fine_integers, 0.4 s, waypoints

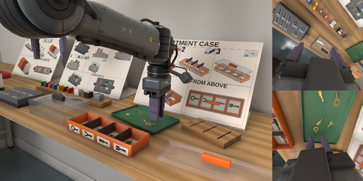R 416 -335 41, 0 0 -100, 100 -7 0, 27. L 419 100 193, 0 0 -100, 34 -94 0, 94. Base. Camera -142 -516 281, 88 40 -27, 42 -91 2
41558,-33504,4091,22954,21422,0,2732,41904,10019,19334,30948,5388,-1,9400,0,0,0

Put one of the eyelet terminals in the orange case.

41292,-33369,1652,23275,21080,-2,1232,41903,10055,19355,30952,5368,27,9400,-6,-3,0
